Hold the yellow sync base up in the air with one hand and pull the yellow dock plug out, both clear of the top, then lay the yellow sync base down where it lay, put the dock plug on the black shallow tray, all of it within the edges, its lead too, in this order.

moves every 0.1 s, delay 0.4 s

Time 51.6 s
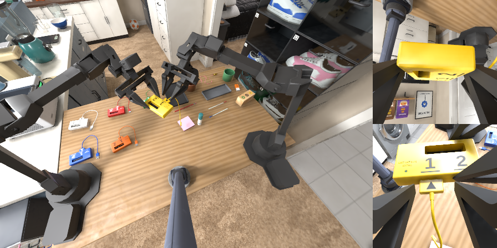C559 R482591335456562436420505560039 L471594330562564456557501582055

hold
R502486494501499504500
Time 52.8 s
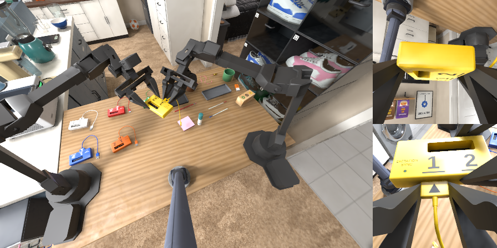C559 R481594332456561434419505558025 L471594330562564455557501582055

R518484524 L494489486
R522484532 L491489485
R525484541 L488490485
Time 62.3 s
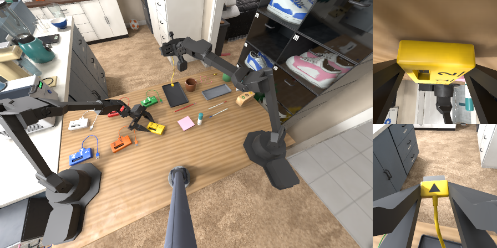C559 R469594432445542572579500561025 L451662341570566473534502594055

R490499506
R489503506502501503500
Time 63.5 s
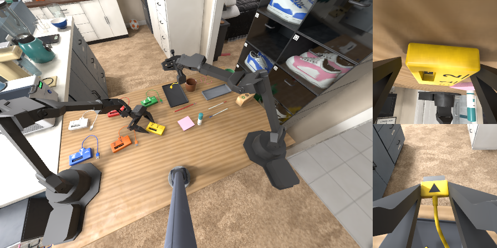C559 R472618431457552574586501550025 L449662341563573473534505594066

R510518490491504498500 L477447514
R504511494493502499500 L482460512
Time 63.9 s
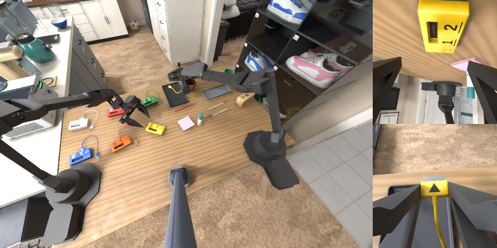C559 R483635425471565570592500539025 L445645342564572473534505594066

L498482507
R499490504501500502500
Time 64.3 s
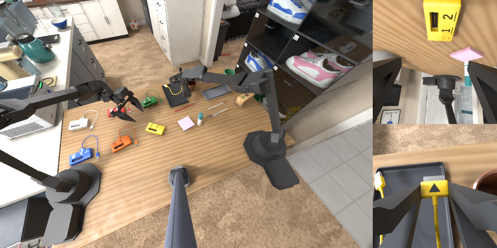C559 R485642422475572565593500536025 L439637344564572473534505594066

hold
R497492504
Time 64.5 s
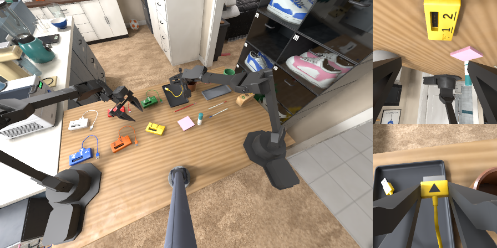C559 R485643422475572565593500536025 L439636344564572473535505594066

R495497504501499501500
R490508502501498501500
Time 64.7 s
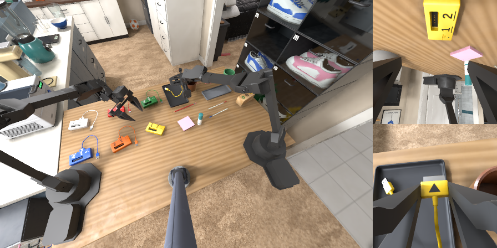C559 R485643422475572564593501536025 L439636345564572473535505594066

R485517500501497501500
R482524499501496501500
R480526498
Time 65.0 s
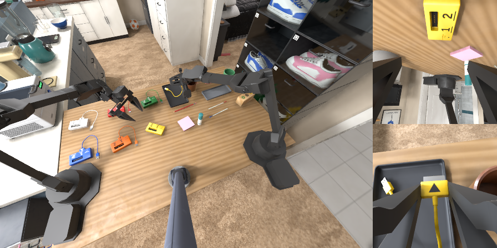C559 R485644422475572564593501536025 L439636345564572473535505594066

R482520498501497502500
R485512500
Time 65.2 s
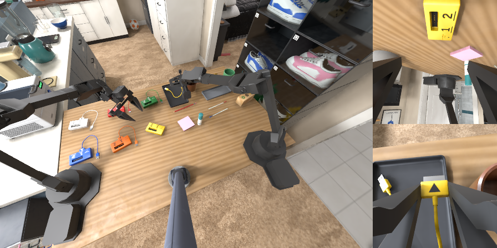C559 R484647422475573563593500537025 L439636345564572473535505594066

R489502502
R491495503
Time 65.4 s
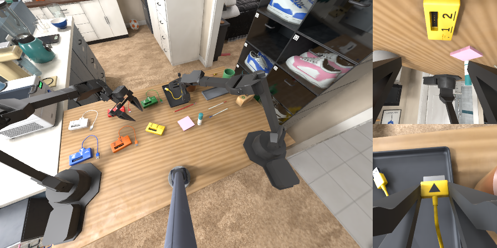C559 R483653421475574562592499538025 L439636345564572473535505594066

hold
hold
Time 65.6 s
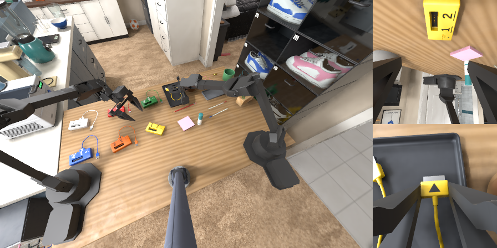C559 R481659421475575562592499539025 L439636345564572473535505594066

hold
hold
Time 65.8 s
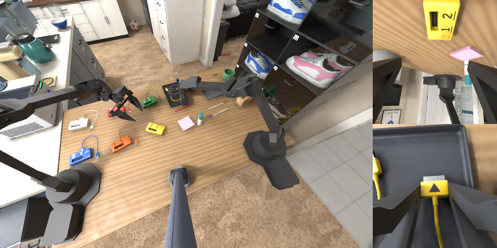C559 R480661421474575561592499540025 L439636345564572473535505594066

R494487501
R493485501502499503515
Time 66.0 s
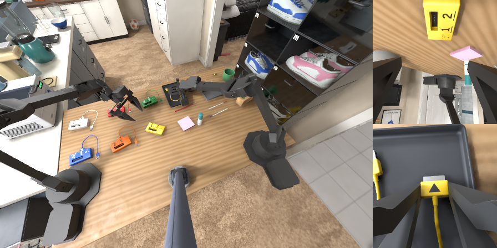C559 R480662421474574562592499540025 L439636345564572473535505594066

R493483501
R493482501
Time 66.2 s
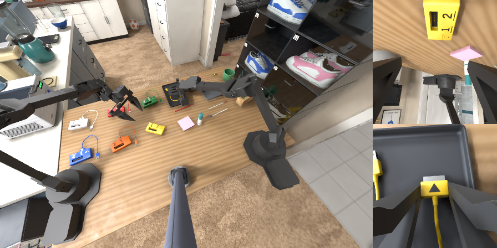C559 R480662421474574562592499540025 L439636345564572473535505594066

R494479501
R494473501
R494460501
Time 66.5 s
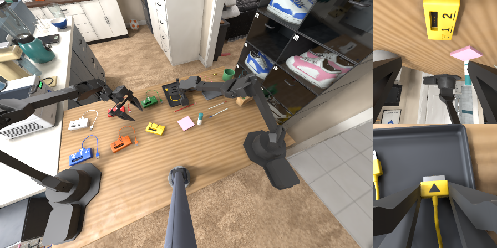C559 R480662421474574562592499540028 L439636345564572473535505594066

R493443501
R495424501504500504500
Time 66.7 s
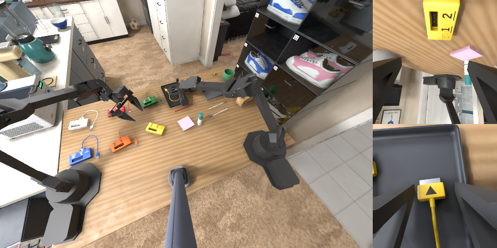C559 R480662421474574562592499540040 L439636345564572473535505594066

R499410501
R510408499507501506500
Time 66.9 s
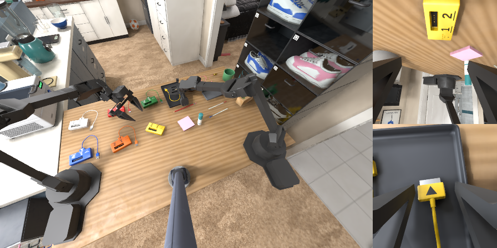C559 R480662421474575561592499540040 L439636345564572473535505594066

R523412496509501507500
R537424494510501506500
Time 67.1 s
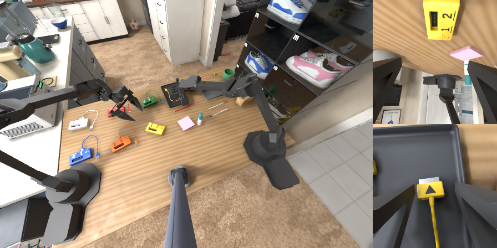C559 R480660420475576560592498540040 L439636345564572473535505594066

R547438494510502506500
R546449496509503505500
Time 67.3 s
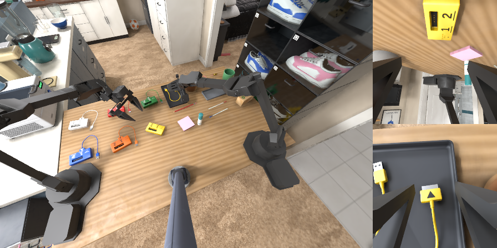C559 R481651420476575561592497540040 L439636345564572473535505594066

R540458498508503504500
R527466498507501504500
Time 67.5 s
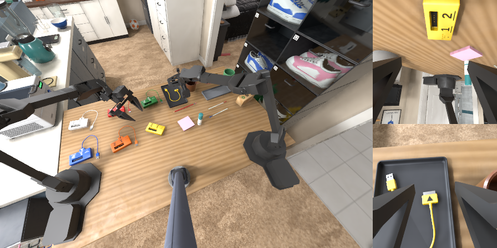C559 R483640420474573563592498539040 L439636345564572473535505594066

R515472499
R507476500504500503500
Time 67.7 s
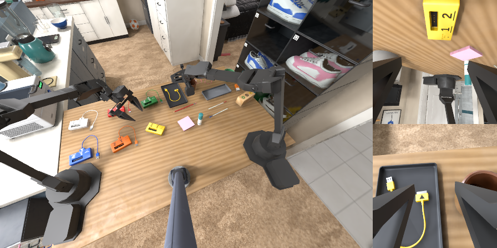C559 R490633418473570566592498539040 L439636345564572473535505594066

hold
hold
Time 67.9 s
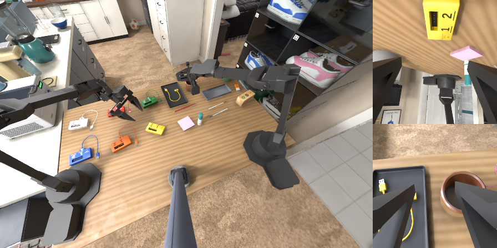C559 R497628417474568569593498537040 L439636345564572473535505594066

hold
hold
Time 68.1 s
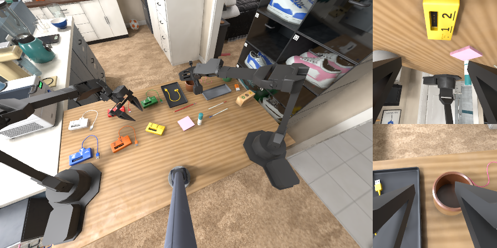C559 R500627417474566570593497537040 L439636345564572473535505594066

hold
hold
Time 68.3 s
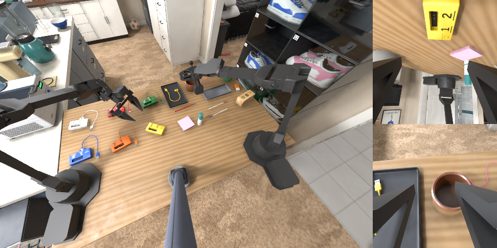C559 R500627417474566570593497537040 L439636345564572473535504594066

hold
hold
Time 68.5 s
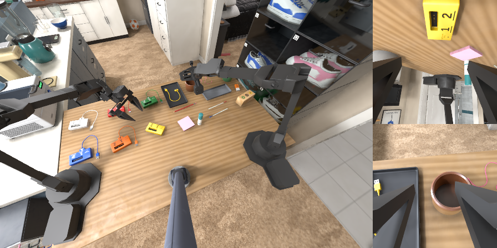C559 R500627417474566570593497537040 L439636345564572473535504594066

hold
hold
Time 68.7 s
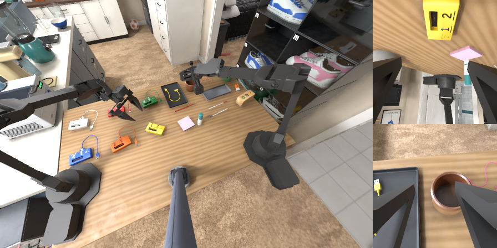C559 R500627417474566570593497537040 L439636345564572473535504594066

hold
hold
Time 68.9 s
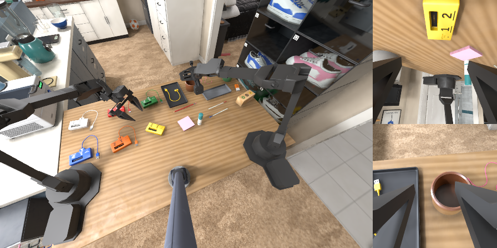C559 R500627417474566570593497537040 L439636345564572473535504594066

hold
hold
hold
hold
hold
hold
hold
hold
hold
hold
hold
hold
hold
hold
hold
hold
hold
hold
hold
hold
hold
hold
hold
hold
L501487504503499499500
hold
hold
L501487504
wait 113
done
